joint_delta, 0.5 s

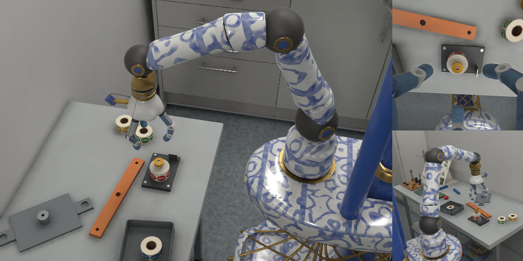R joints -33 18 -23 97 7 67 125, 488 112 175, 0 0 -100, -45 -89 0, 75, tips 0 -45 147, 40 23 146, -39 23 147. Torso joints 497. Base. Camera 159 975 1152, 16 -67 -73, -98 -21 -1

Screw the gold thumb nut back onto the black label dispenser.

done
